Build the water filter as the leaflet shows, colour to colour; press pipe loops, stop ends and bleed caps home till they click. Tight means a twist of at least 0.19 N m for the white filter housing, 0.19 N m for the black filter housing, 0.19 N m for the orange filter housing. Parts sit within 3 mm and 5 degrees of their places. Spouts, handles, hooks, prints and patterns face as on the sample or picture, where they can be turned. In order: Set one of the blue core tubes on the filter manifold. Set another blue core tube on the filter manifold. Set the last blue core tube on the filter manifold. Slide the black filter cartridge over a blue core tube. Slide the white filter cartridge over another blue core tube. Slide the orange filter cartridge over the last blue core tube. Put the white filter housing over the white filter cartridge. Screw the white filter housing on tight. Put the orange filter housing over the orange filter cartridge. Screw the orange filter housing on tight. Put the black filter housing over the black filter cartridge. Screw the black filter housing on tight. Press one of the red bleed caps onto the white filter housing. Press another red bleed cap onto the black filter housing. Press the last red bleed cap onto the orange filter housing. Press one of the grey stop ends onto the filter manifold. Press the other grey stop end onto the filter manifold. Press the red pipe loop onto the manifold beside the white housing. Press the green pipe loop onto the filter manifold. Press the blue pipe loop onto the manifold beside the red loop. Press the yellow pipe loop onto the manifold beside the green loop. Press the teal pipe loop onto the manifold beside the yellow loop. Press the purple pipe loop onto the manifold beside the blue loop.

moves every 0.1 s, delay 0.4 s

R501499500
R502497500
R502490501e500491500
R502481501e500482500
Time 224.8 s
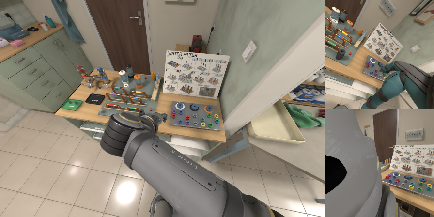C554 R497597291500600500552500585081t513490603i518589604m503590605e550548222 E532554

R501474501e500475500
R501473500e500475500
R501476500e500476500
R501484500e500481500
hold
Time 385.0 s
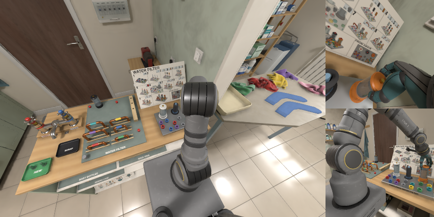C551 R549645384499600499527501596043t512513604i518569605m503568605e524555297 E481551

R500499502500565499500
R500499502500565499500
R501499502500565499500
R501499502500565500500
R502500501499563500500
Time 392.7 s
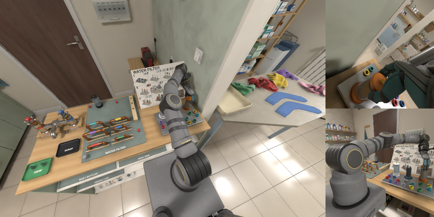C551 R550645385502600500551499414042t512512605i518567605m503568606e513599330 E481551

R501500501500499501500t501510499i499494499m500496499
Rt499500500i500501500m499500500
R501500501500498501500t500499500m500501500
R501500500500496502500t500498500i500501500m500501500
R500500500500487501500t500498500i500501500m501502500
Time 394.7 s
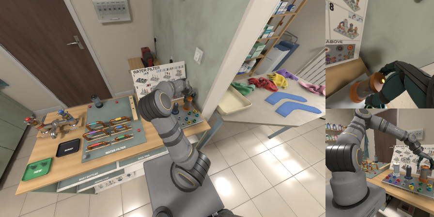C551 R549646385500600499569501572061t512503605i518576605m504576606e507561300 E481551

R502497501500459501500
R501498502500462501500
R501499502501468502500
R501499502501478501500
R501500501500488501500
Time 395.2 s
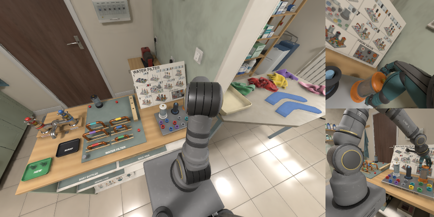C551 R549645384501600499504501600061t512503605i518576605m504576606e534554297 E481551

hold
hold
R500500500
R500500500500501500500t500504500i500495500m500495500
R500500500500502500500
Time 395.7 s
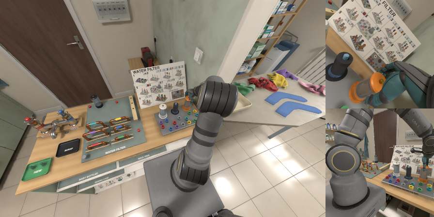C551 R549645385500600500465500594061t512503605i518576605m504576606e539556299 E481551

R500500501500502500500i500495500m500495500
R500500501500502500500t500504500i500495500m500495500
R500500501500502500500i500495500m500495499
R500500500500504500500t500503500i500495500m500494499
R500499500500512500500t500504500i500501500m500499500
R500499500500522500500t500504500i500501500
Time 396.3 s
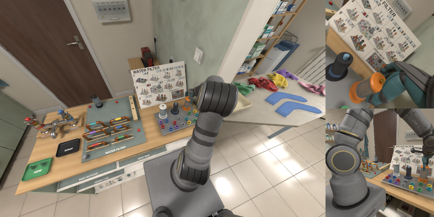C551 R549645385500600500467500594052t512506605i518571605m504571606e539556299 E481551

R500500499500532500500t500504500
R500501500500537500500i500495500m500497499
R499501500500539500500t501510499i500490499m500493498
R499501501500540500500t502517497i499485498m500491498e452505505
R499500501500541500500t503518497i499486498m500491498
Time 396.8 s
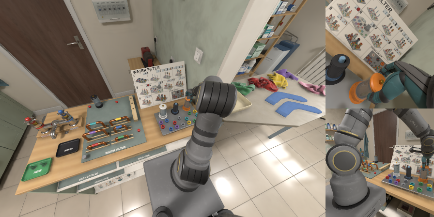C551 R549645385500600500481500598046t512510605i518570605m504569606e537555298 E481551

R500500501500543499500t503520496i499484497m500490498e438520511
R500499501499550499500
R500499501500558499500
R500499502500563499500i499485498
R500499502500564499500
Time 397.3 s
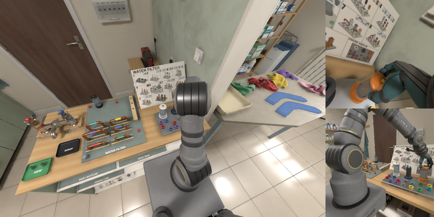C551 R549646385499600500546501589042t512512605i518568605m504567605e514558299 E481551

R500499502500565499500
R500499501500565500500
R500499501499565500500
R500499501499563501500t506520496
R500499501499556501500
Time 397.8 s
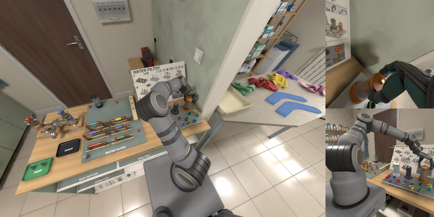C551 R550646385499600500596501526042t511512605i518566605m503566605e494576307 E481551

R501499501500547501500
R501499501500537501500
R501499501499529501500
R501499501499518501500
hold
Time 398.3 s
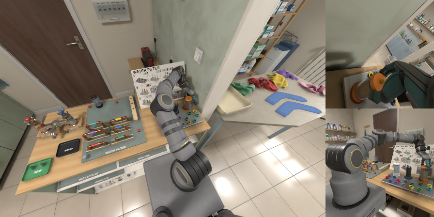C551 R549646385501600501575500433042t511512604i518567606m503567605e504594326 E481551

hold
hold
R500500500500500500500
hold
hold
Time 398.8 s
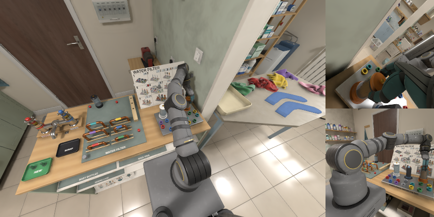C551 R550646385501600500542499409042t512513604i518568606m503567605e518599332 E481551

hold
R500500500500500500500
hold
hold
hold
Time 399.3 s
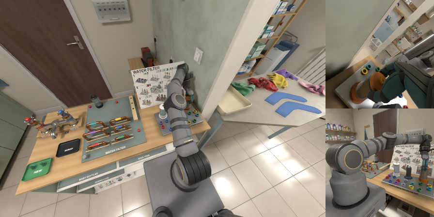C551 R549646385502600500542499409042t513512604i518567606m503567605e517599332 E481551

R501500501t502519496i499485497
R501499501500499502500t501509499i500493499m500496499
R502499501500499503500t500499500i501500500m500500501
R502499501500498503500i500501500m500501500
R502499501500496502500t500498500i500501500m500501500
R501499501500487501500t500498500i500502500m500502499
R500499501500476501500t500497500i500503500m500503500
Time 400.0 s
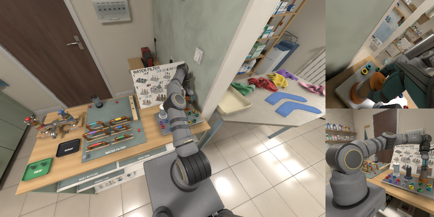C551 R549646385502600500542499409044t513512604i518569605m503568605e517599332 E481551

R499500500500462501500t500492500i500508500m501508500
R499500500500451500500t500493500m501508500
R500500499500443500500t500495500i500503500m501504500
R500499499500438499500i500499500
R500499499500436499500m500498500e471463457
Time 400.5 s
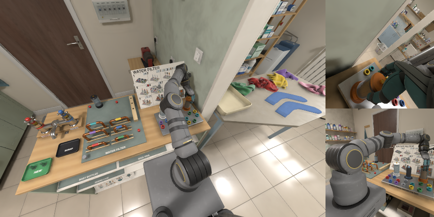C551 R549646385500600501565501424052t513508605i518573606m503572606e509595328 E481551

R499500499500435499500
R500500498500435499500
R500501498500436500500
R501501499500439500500
R500502499500442500500
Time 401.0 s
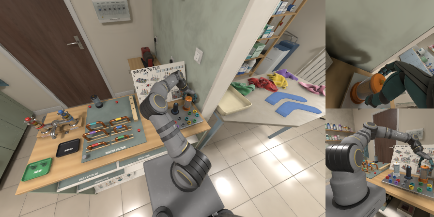C551 R549645385500600501600500510061t513503605i518576606m504576605e494579310 E481551

R500500500500448500500
R500497501501456500500e566477487
R502496501501461500500
R502497501501463500500e547494495
R502498501500462501500
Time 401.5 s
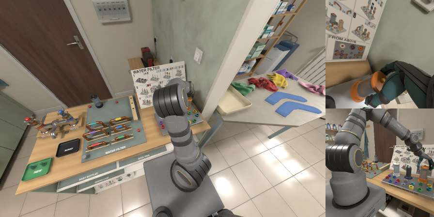C551 R549647384500600499550501587060t513503605i518576606m504576605e516557299 E481551

R500498502500462501500
R500499502501466501500
R500499501501474501500
R501500501500485501500
hold
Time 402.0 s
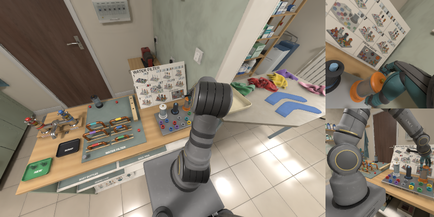C551 R549646384501600499497501600060t513503605i518576606m504576605e534554296 E481551

hold
R500500500
hold
Rt500504500i500497500m500496500
R500500500500501500500t500505500i500496500m500495500
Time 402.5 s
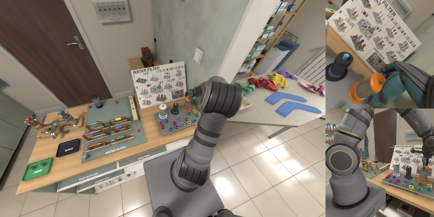C551 R549646385500600500467500594060t513503605i518576606m504576605e542556298 E481551

Ri500496500m500495500
R500500500500502500500t500505500i500496500m500495500
R500500501500502500500t500504500i500496500m500495500
R500500501500502500500t500504500i500496500m500495500
R500500500500505500500t500504500i500495500m500499500
R500500500500514500500t500499500i500495500
R500500500500525500500t500505500i500497500m500497499
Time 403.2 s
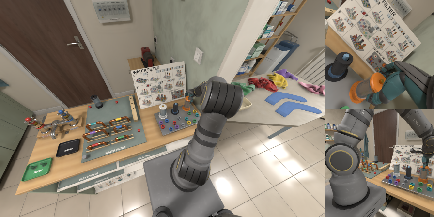C551 R549646384500600500469500595049t513508605i518571606m504569606e541556298 E481551

R500500500500533500500t501513499i500492499m500494499
R500501500500536500500t502521496i499488498m500491498
R500501500500537500500i499487498
R500501500500538501500t501520496i499485498m500490498e452506505
R500500501500539500500e448511507
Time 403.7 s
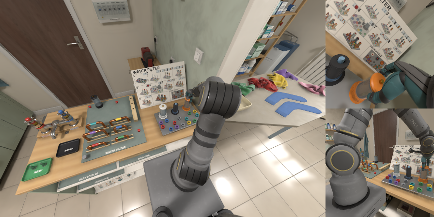C551 R549646385500600500490500599045t513510605i518568606m504568605e537554297 E481551

R500500501500541500500
R500500501499548499500m500490498
R500500501500557499500
R500499501500563499500
R500499501500564500500
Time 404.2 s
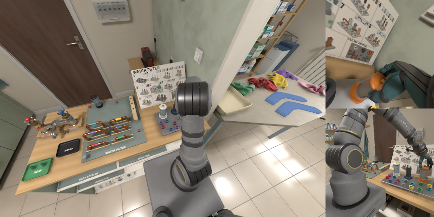C551 R549646385499600500541501591042t513512604i518567605m504567605e521555298 E481551

R501500501500564500500
R501500501500564500500
R501500501500565500500
R501500501500564500500
R501500500500556501500
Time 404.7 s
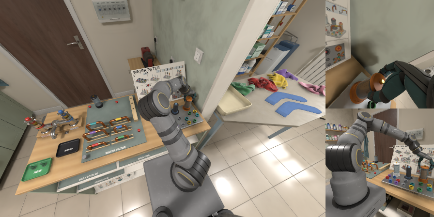C551 R549646385500600500599500516042t512512604i518567606m503567605e494579310 E481551

R500500500500547501500t504520496
R500499500500536501500
R500499500500528501500
R500499501500517502500
hold
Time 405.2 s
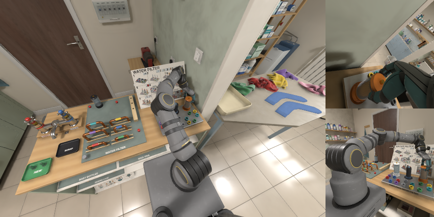C551 R549646385501600500574499433042t511512604i518567606m503567605e505593326 E481551

R500499501501502501500
hold
hold
Rt501516497i499489498m501492498
R500499501500499501500t500506500i499496500m500497500
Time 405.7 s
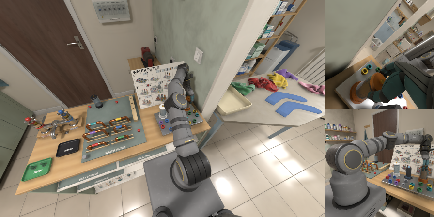C551 R549646385501600499542499409042t513512604i518567606m503567605e518599332 E481551

R500499501500498501500t500499500i500501500m500501500
R501499501500496501500t500499500i500501500m500501500
R500500501501487501500t500498500i500501500m500502500
R500500501501476500500t500498500i500502500m500502500
R499499500501462500500t500494500i500504500m500505500
R500499500500451500500t500492500i500508500m500508500e452477472
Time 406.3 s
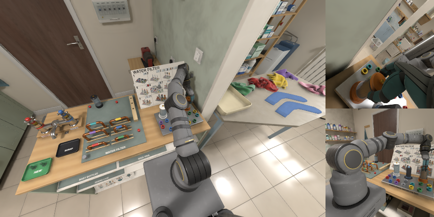C551 R549646385500600500543499410045t513511605i518569606m503569606e518598331 E481551

R500499500500443500500t500494500i500507499m500507499
R500499499500438499500i500503500m500502500
R500499499500436499500t499499500i500499500m500499500
R500500498500435499500
R500500499500435499500
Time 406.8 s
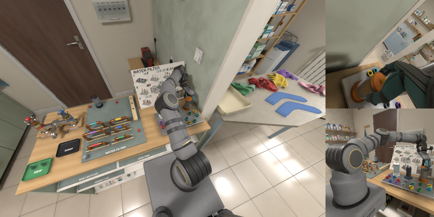C551 R549646385499600500582501443058t513505605i518576606m503576606e501589322 E481551

R500500499500436500500
R500501499500438500500
R501501499500441501500
R500499500501447501500e571466484
R501497501502455500500
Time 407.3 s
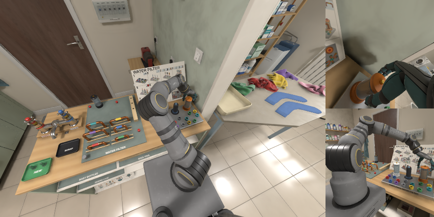C551 R549646385500600499592500540061t513503605i518576606m503576606e499569304 E481551

R501497501501461500500e555489491
R502497501501463500500
R501498501500463501500e540500498
R501497501501465501500
R500498502501470502500
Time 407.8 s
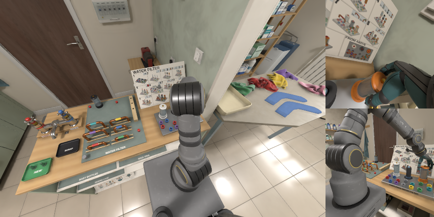C551 R549647384500600499536501593061t512503605i518576606m503576606e522555298 E481551

R501499502501477501500
R501500501500487501500
hold
hold
R500500500500500500500
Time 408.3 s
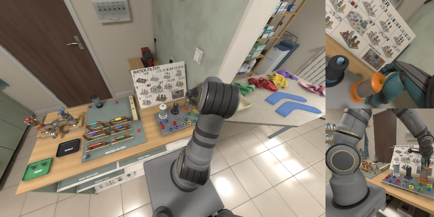C551 R549646384500600500477500597061t512503605i518576606m503576606e541555297 E481551

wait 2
Rt500504500i500497500m500496500
R500500501500501500500m500495500
R500500501500502500500t500504500i500496500m500495500
Rt500504500i500496500m500495500
R500500500500502500500t500504500m500495500
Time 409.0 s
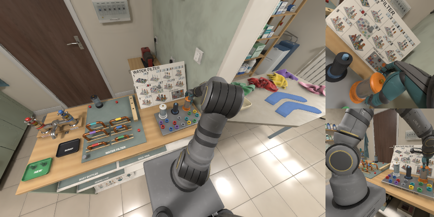C551 R549646384500600500470500595061t512503605i518576606m503576606e542556298 E481551

R500500500500504500500t500504500i500496500m500495500
R500500500500513500500t500504500i500496500m500499500
R500500500499523500500t500504500i500496500
R500500500499531500500t500504500i499501500
R499501500500535500500t501506500i499496500m500496499
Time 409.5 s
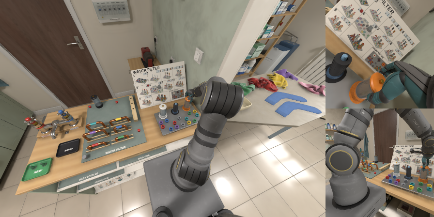C551 R549646385500600500472500596048t513509605i518570606m503569606e542555298 E481551

R499501500500537500500t502513498i499491499m500493498
R499501501500538500500t503519497i499485498m500491498e452505505
R499500501500539500500
R500500501500540499500t503520496i500485497m501490498
R500500501500546499500e435529514
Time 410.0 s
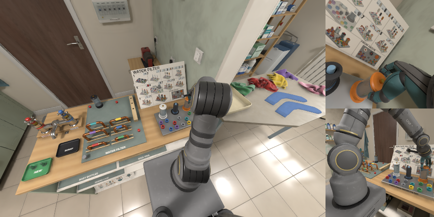C551 R549647384499600499519501598043t512512605i518569606m503568605e530554297 E481551

R500499502500555499500
R499499502500562499500i499486498
R499499502500564499500
R500499502500564499500
R500499502500565499500
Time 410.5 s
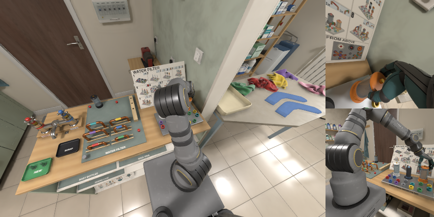C551 R549647385499600500577501563042t512512605i519567605m503566605e504564302 E481551

R500499502499565500500
R501499502499565500500
R501499501499557501500
R501499501499547501500t506520496
R501499500500536501500
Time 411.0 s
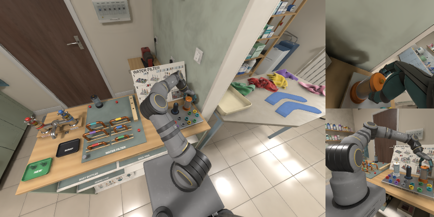C551 R549646385500600501594500467042t510513604i518567605m503567605e497586318 E481551

R501499500500528501500
R501499500499518501500
R501499501499509501500
hold
R501499500500501501500t506520496m500490498
